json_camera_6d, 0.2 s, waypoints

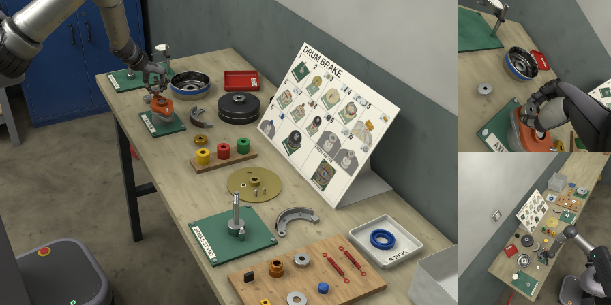R -232 -201 1643, 0 81 59, 86 -30 41, 20, tips 13 22 104, 20 55 105, 5 55 105, -8 35 48. Base. Camera 898, 0 -81 -59
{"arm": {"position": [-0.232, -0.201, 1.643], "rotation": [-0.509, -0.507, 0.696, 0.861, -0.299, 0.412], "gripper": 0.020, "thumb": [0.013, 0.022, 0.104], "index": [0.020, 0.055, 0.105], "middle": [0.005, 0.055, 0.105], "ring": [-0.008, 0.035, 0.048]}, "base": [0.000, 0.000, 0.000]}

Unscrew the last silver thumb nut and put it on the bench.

{"arm": {"position": [-0.232, -0.202, 1.643], "rotation": [-0.940, -0.203, 0.274, 0.341, -0.553, 0.760], "gripper": 0.006, "thumb": [0.014, 0.040, 0.098], "index": [0.019, 0.048, 0.103], "middle": [0.005, 0.048, 0.102], "ring": [-0.008, 0.036, 0.047]}, "base": [0.000, 0.000, 0.000]}
